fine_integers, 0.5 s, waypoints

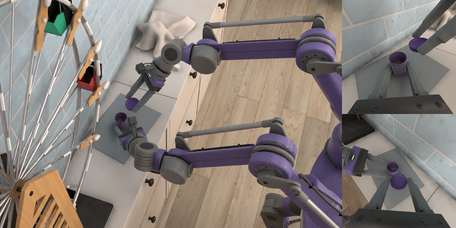R 664 -55 88, 46 43 -78, 68 -73 1, 49. L 684 1 26, 62 -62 -48, -71 -71 0, 39. Camera 279 707 1272, 17 -53 -83, -95 -33 1
66352,-5536,8787,-25627,-10108,-9104,4924,68407,57,2618,22287,-9188,13177,3948

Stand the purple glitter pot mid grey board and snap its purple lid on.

68413,-296,8022,-25460,-10549,-8859,4363,68363,-34,1856,22314,-9163,13162,3361
